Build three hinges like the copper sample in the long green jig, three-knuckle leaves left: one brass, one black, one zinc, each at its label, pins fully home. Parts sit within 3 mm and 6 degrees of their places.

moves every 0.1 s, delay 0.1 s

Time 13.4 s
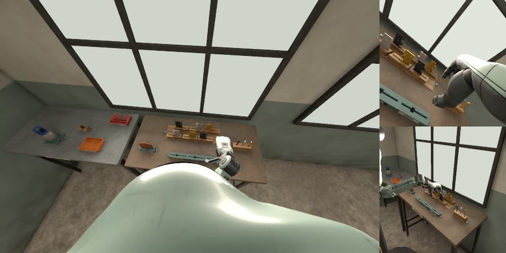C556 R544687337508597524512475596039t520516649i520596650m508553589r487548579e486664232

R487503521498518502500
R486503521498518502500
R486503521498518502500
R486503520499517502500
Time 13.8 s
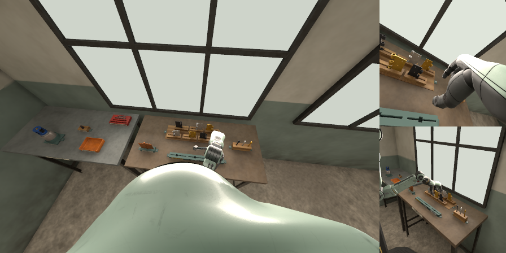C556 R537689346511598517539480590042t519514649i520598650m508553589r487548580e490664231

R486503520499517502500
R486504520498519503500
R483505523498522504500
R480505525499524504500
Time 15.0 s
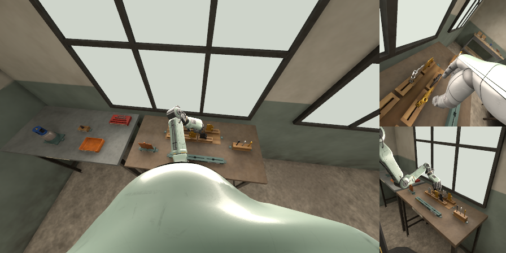C556 R507697376502600506600498499042t519514649i520598650m508553589r487548580e490657282

R493512503500507502500
hold
R500501500
hold
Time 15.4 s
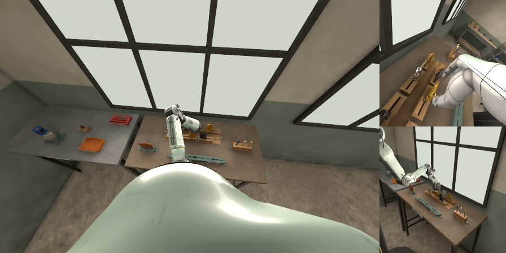C556 R503701378501600507599500488042t519514649i520598650m508553589r487548580e487653289

hold
hold
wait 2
R501509501
R501519503501500500500
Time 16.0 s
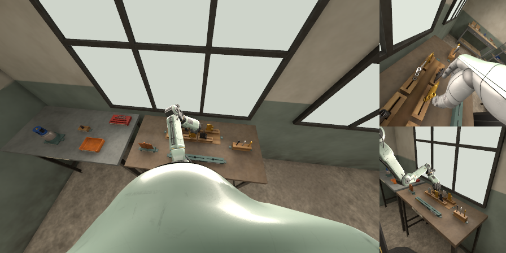C556 R504702378501600507599500489042t519514649i520598650m508553589r487548580e487654289

R501521502
R500517501
R500510500
hold
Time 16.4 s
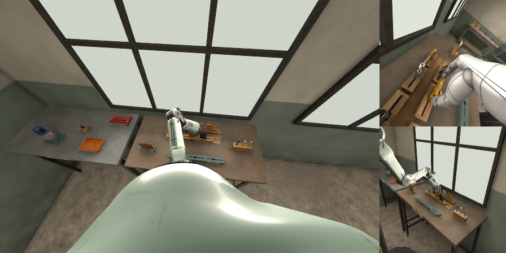C556 R504710379501600507599500489042t519514649i520598650m508553589r487548580e488654289

hold
Rt500501500i500499500
Rt500505500i500495500
hold
Ri500495500
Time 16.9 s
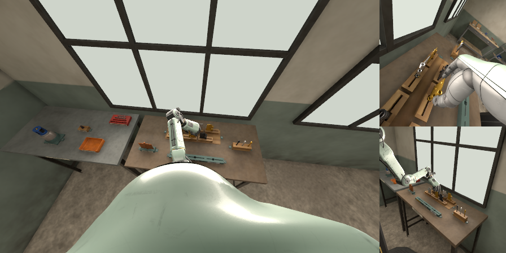C556 R504710379501600507599500489038t519516649i520595650m508553589r487548580e488654289

Rt500499500i500495500
Ri500495500
Ri500499500
Rt500505499i500497499r500500499
Rt501509499i501493499m500500496r500500496
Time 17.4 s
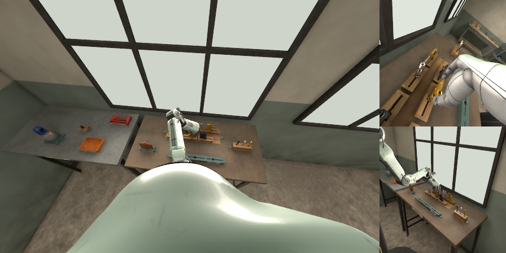C556 R504710379501600507599500489036t519516649i520591650m508552589r487548580e488654289

hold
Rt500508499i500492499m500500496r500500496
Ri500492499m500500496r500500497
Rm500500496r500500497
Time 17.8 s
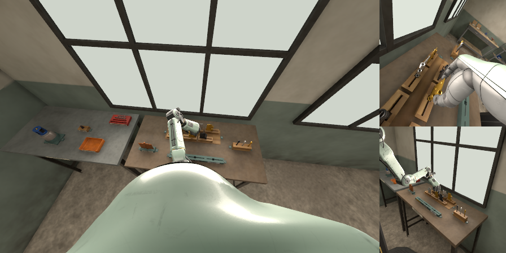C556 R504710379501600507599500489034t520518649i520590650m508552585r487549576e488654289

Rm500500496r500500497
Rm500500496r500501497
R500498500
R500488500m500500497r500501497
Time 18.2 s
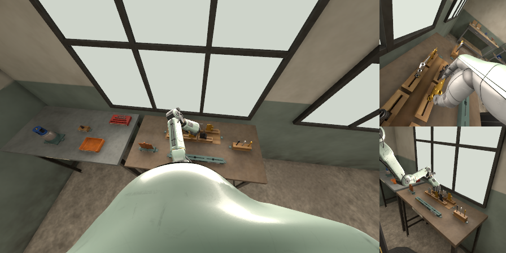C556 R504710379501600507599500489034t519518649i519590650m508553580r487549572e488654289

R500478500
R500476500m500501498r500501497
R499479499500498500500
R497487497499492500500
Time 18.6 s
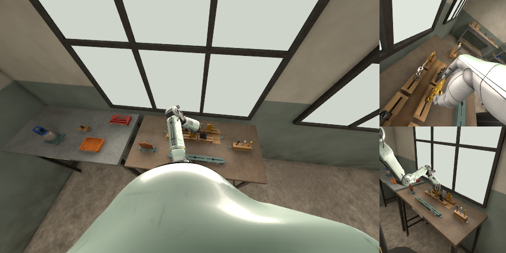C556 R504703379501600508599500489034t519518648i519590650m508553577r487550569e488654289

R494496494499485500500r499501499
R491500491500476500500
R488499487501468500500
R485499485501462500500
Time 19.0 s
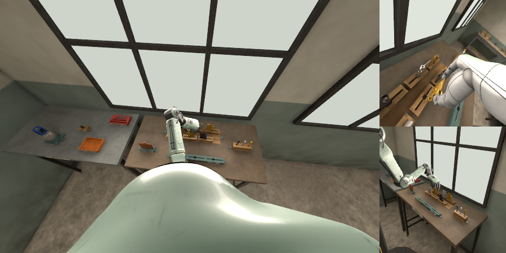C556 R501700376499600506599500512034t519518648i519590650m508554576r486551567e488657281

R484500484500459500500
R485500485500460500500
R486500486500462501500
R486500487500464501500
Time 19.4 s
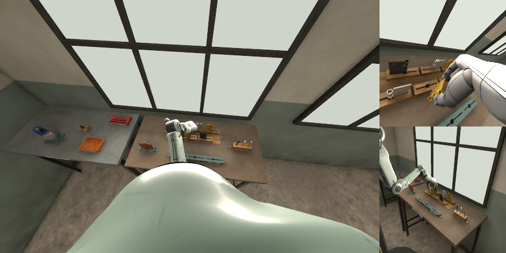C556 R494700370496600505575500566034t519518648i519590650m508554576r486551567e493663262

R487500488501466501500
R488500488501467501500
R488500488500467501500
R487501489500468501500
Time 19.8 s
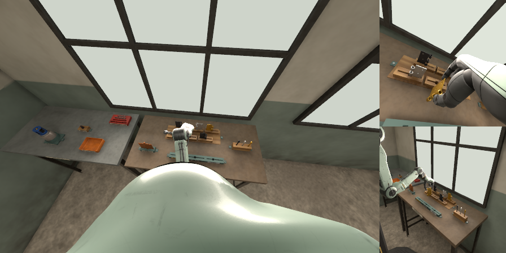C556 R488700364494600502530500595034t519518648i519590650m508554576r486551567e495665250

R488501489500468501500
R488500489500467501500
R487500488499467501500
R486500487499466500500
